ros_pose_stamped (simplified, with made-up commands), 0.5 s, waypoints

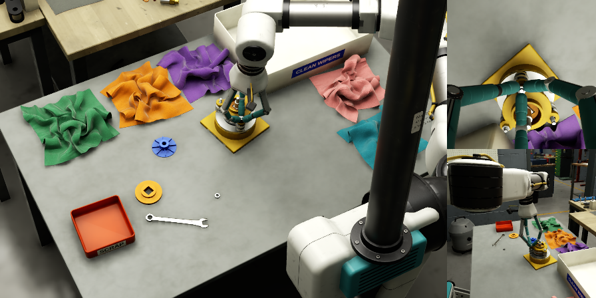R 602 -98 90, 9 -2 -100, 81 58 6, 6, tips 0 -9 199, 9 4 199, -8 5 199. Base. Camera -283 482 1468, 49 -30 -82, -45 -89 6
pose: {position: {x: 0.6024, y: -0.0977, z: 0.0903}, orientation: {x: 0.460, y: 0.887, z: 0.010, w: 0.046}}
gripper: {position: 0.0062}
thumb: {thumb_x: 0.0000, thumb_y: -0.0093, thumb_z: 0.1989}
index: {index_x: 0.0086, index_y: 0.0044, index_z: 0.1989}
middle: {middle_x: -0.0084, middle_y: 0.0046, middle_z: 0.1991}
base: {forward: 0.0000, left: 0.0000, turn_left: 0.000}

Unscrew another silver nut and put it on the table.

pose: {position: {x: 0.6024, y: -0.0974, z: 0.1002}, orientation: {x: 0.462, y: 0.886, z: 0.010, w: 0.046}}
gripper: {position: 0.0000}
thumb: {thumb_x: 0.0000, thumb_y: -0.0026, thumb_z: 0.1966}
index: {index_x: -0.0006, index_y: -0.0002, index_z: 0.1956}
middle: {middle_x: 0.0003, middle_y: -0.0004, middle_z: 0.1960}
base: {forward: 0.0003, left: -0.0003, turn_left: 0.000}
